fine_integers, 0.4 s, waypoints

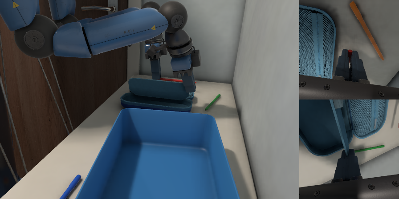R 567 -4 76, 30 32 -90, 12 92 37, 2. L 454 186 50, 14 -1 -99, 12 99 0, 8. Base. Camera 506 -757 317, -7 93 -36, 99 9 4
56710,-413,7640,2497,28031,5074,171,45448,18561,5012,1813,29978,-54,843,0,0,0

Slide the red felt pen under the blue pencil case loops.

56683,-431,7694,2509,28031,5090,30,38068,13646,7938,991,29709,168,0,10,-12,-2
